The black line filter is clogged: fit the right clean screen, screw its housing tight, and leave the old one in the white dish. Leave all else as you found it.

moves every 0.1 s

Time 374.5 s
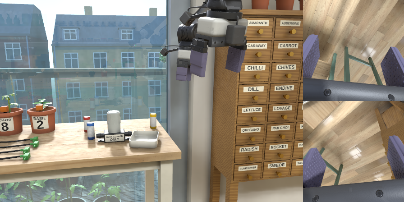C511 R530526495488599494532509594094e585428537 L532509386494598520587495548094e583451311

hold
B504500505
B515500519
B529500537
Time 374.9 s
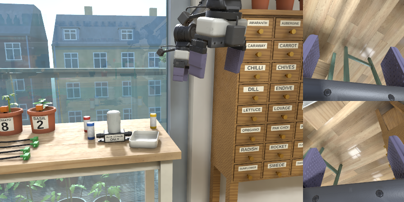C511 R523526490488599494528509595094e579428535 L530510381494598519586495552094e582451310

B541499552
B548497562
B549495563
B545493559
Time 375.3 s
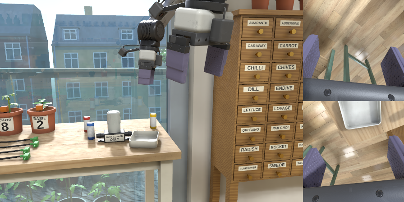C511 R488526464490599492511509599094e539428520 L515509358490598518575495566094e581451298

B536493547
B524495532
B510497513
hold
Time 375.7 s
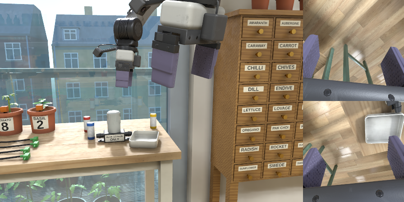C511 R475526452490599491503509600094e515428508 L510509348489598517569495572094e580451292

hold
hold
hold
hold
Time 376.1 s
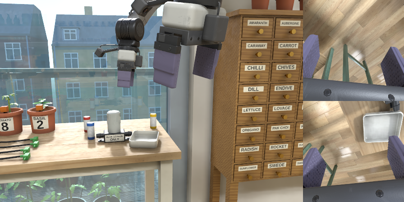C511 R476526453490599491503509600094e516428509 L510509349489598517569495572094e580451292

hold
hold
R500503500e500504500 L500504500e500504500
R500510500e500510500 L500510500e500510500
R501517500e500516500 L501516500e500516500
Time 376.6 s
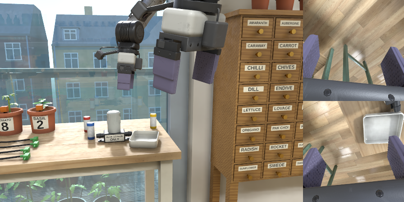C511 R476528453490599491503509600094e516430509 L510511349489598517569495572094e580453292

R500522500e500521499 L500521500e500520501
R500526500e500524498 L500526500e500522502
R500524500e500523499 L500524500e500522501
R500522500e500522500 L500523500e500522500
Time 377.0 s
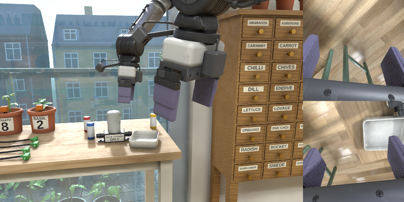C511 R476539453490599491503509600094e516440508 L510523349489598517569495572094e580462293

R500521500e500521501 L500521500e500522500
R500520500e500521500 L500520500e500521500
R500520500e500520500 L500520500e500520500
R500520500e500520500 L500520500e500520500
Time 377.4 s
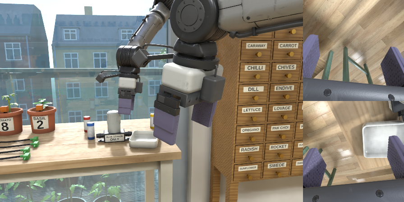C511 R476548453490599491503509600094e516449508 L510532349489598517569495572094e580472293

R500520500e500520500 L500520501e500520500
R500519500e500520500 L500520500e500520500
R500519500e500519501 L500519500e500520500
R500520500e500520501 L500519500e500520499
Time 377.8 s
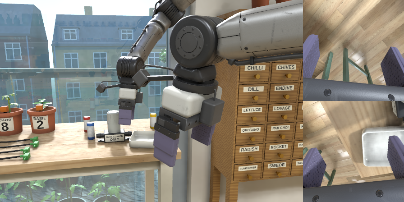C511 R476557453490599491503509600094e516458508 L510541349489598517569495572094e580480293

R500519500e500519501 L500518500e500520499
R500514500e500516503 L500515500e500519498
R500507500e500510502 L500508500e500512498
hold
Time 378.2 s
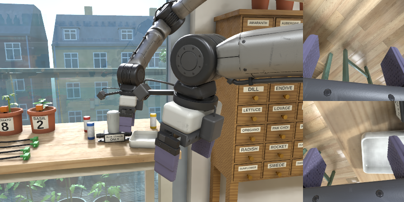C511 R476562453490599491503509600094e516465509 L510546349489598517569495572094e580488292

hold
hold
hold
hold
R494495500499514501500
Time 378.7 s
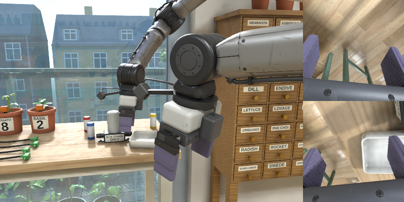C511 R476562453490599491503509600094e516465509 L510546349489598517569495572094e580488292

R487489499497529503500
R482484498495541504500
R480482497493548505500
R478480497491551506500
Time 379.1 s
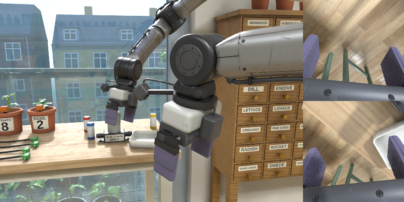C511 R469556452480598493555517582094e517464510 L510546349489598517569495572094e580488292

R478480497489551506500
R478480497486551506500
R479480497485550506500
R479480498483550506500
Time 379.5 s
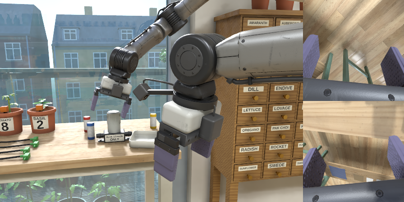C511 R460548451468595494591532526094e519466511 L510546349489598517569495572094e580488292

R480481498482549507500
R482483499480548506500
R484485500479548505500
R486486502478548504500
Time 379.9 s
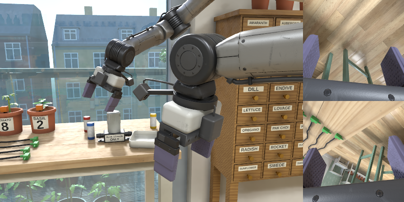C511 R452540450456590496579537450094e522471510 L510546349489598517569495572094e580488292

R488488502476547504500
R490490503475547503500
R492491504475546503500
R494493506475546502500
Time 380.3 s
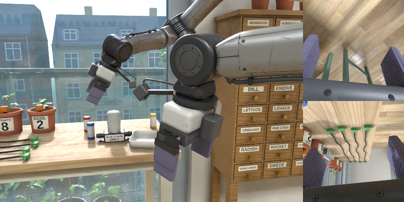C511 R447534452449586499514507401094e528478508 L510546349489598517569495572094e580488292

R497495507474546501500
R499497508474546500500
R501499508474546500500e519524486
R503501510474546499500e520525484
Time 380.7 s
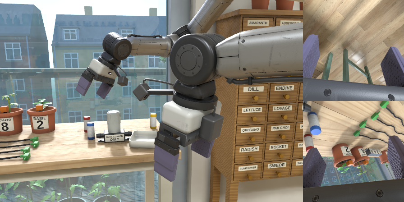C511 R446532455449586501448470420094e535489503 L510546349489598517569495572094e580488292

R505503511475546498500e521527480
R507505512476546498500e521528477
R509506513476546497500e521526474
R511508514477547496500e520525471
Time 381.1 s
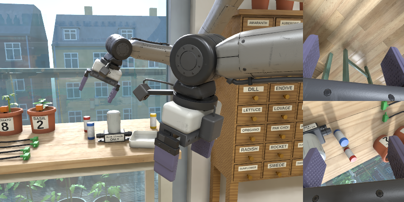C511 R449534461453588503412454486094e545500494 L510546349489598517569495572094e580488292

R513511515479548496500e519523469
R515513516480548495500e518521468
R517513517481548494500e516518467
R518513517483548494500e513516466
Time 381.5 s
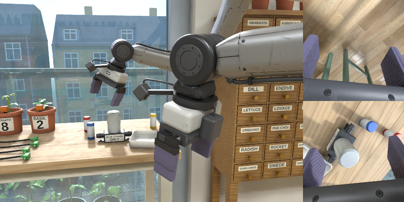C511 R455539467461592504422465552094e552509480 L510546349489598517569495572094e580488292

R517513517485546495500e509515459
R514511514489538496500e504513452
R510508509493528497500e499509454
R505504504497515498500e497504472
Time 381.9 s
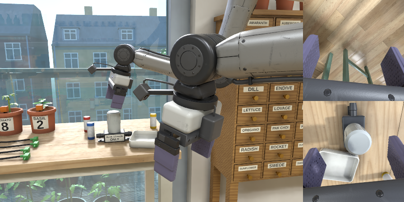C511 R462544473472596506468485593094e555515461 L510546349489598517569495572094e580488292

hold
hold
hold
R498506501498502495470e490499492
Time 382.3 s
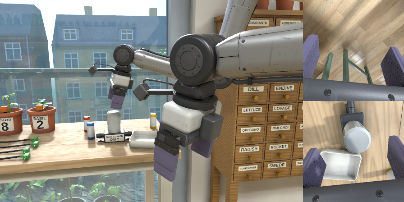C511 R462544474474596507475486596094e554515459 L510546349489598517569495572094e580488292

R498514503496505490500e480496485
R496520504495507486500e474493490
R497523505495507484500
R498524505497505488500
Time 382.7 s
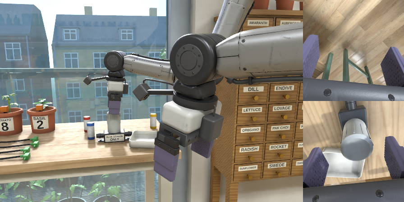C511 R461553476493600501483497598081e544512455 L510546349489598517569495572094e580488292

R499523502498503493500
R500521500499502497500
R500516501
R500509501
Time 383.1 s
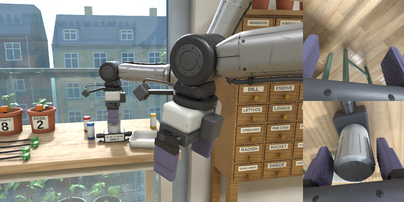C511 R461561476500600500486500599064e540511455 L510546349489598517569495572094e580488292

R500503500
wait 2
R500500500500500500460
R500500500500500500460
R500500500500500500460
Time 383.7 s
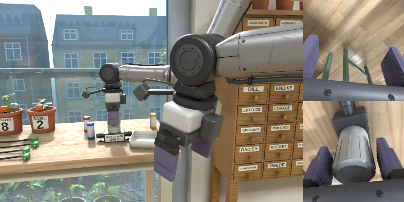C511 R461562477499600500486500599064e540511455 L510546349489598517569495572094e580488292

hold
R500500500500500500460
R500500499500500500490
R500500499500500500490
R500500499500500500490
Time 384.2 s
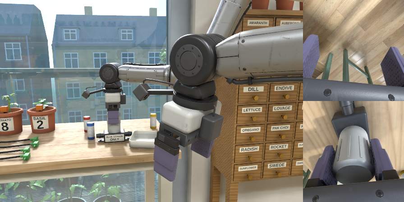C511 R461562477499600500486500599048e540511455 L510546349489598517569495572094e580488292

R500500499500496500500
R500499499500488500500
R500499500500477500500
R501499500500467500500
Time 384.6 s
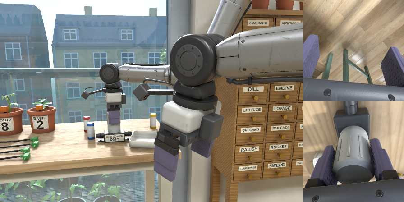C511 R461562477499600500470500595048e541511458 L510546349489598517569495572094e580488292

R501498500501458500500e505498525
R501498500501451500500
R500498500501447500500
R500497500501446500500
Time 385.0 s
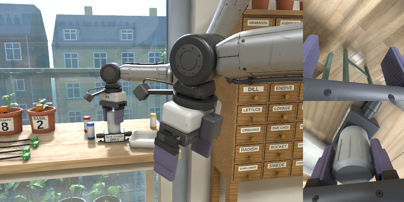C511 R461562476500600499421500562048e542510469 L510546349489598517569495572094e580488292

R500497500501446500500
R500497501501445500500e501490532
R500497501501446501500
R500497501501446501500
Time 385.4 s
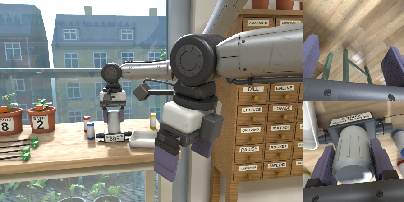C511 R461562476500600499403500475048e542506481 L510546349489598517569495572094e580488292

R500497500501446501500
R499497500500446501500
R499497500500446501500
R499497500500446501500
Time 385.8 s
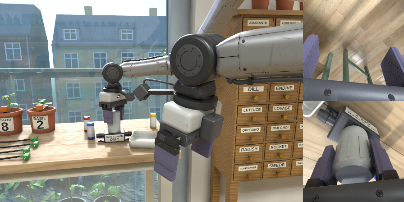C511 R462562476500600500451500413048e540500491 L510546349489598517569495572094e580488292

R499497500500446501500
R499497500500446501500
R499497500500445501500
R499497499500445501500
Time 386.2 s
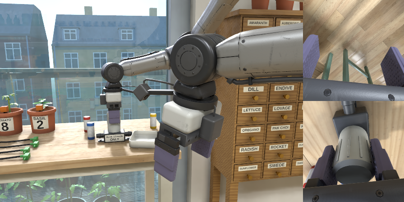C511 R462562477500600500520500402048e537493499 L510546349489598517569495572094e580488292

R499497499500446501500
R499497499500446501500
R499497499500446501500
R499497499500446500500
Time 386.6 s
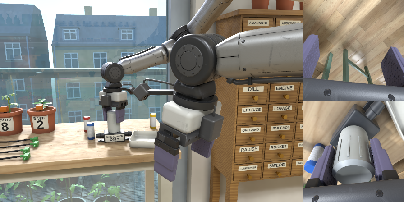C511 R461562477500600500590500456048e533487504 L510546349489598517569495572094e580488292

R500497499500446500500
R500497498500446500500
R500497498500446500500
R500497498500446500500
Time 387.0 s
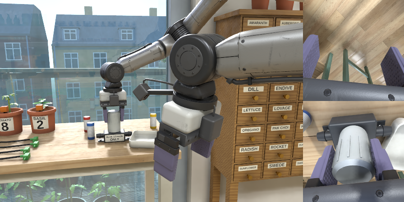C511 R461562477500600500594500535048e529481507 L510546349489598517569495572094e580488292

R500497499500446500500
R501497499500445500500
R501497499500446500500
R501497499500446500500
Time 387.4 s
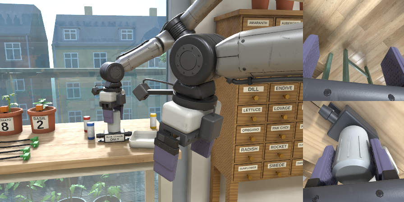C511 R461562477500600500539500592048e526477508 L510546349489598517569495572094e580488292

R501497499500450500500
R501497499500459500500
R501497499500473500500
R501497500500488500500
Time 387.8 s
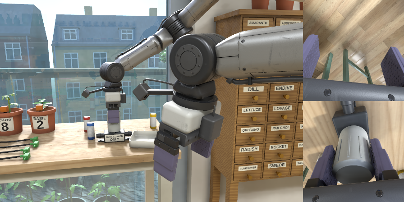C511 R461561477500600500480500598048e524474509 L510546349489598517569495572094e580488292

hold
hold
R501497500500500500512
hold
hold
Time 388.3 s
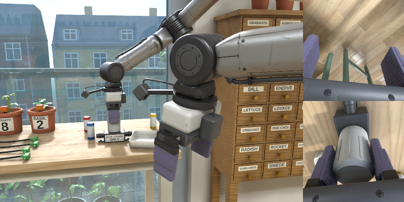C511 R461561476500600500476500597050e524474509 L510546349489598517569495572094e580488292

hold
hold
hold
R500500500500503500500
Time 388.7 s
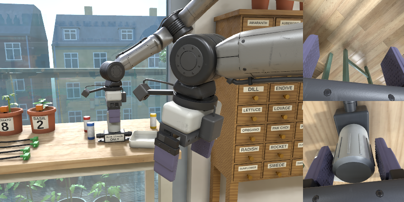C511 R461561477500600500477500597060e524474510 L510546349489598517569495572094e580488292

R500500500500517500500 L500500500
R500501500500533500500
R500501500500545500500
R500501500500552500500e508511497
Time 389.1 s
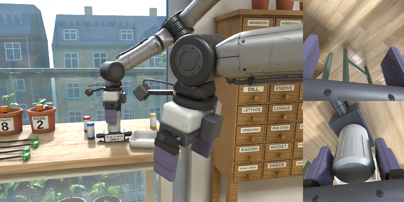C511 R461561477500600500520500598060e526475509 L510546349489598517569495572094e580488292

R500501500500554500500
R501501500500555500500
R500500500500556500500
R500501500500556500500
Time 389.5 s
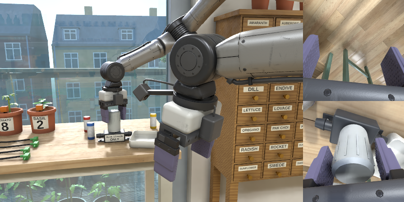C511 R461561477500600500586500552060e529480507 L510546349489598517569495572094e580488292

R500501500500555500500
R500501499500555500500
R500500500500556500500
R500500500500556500500
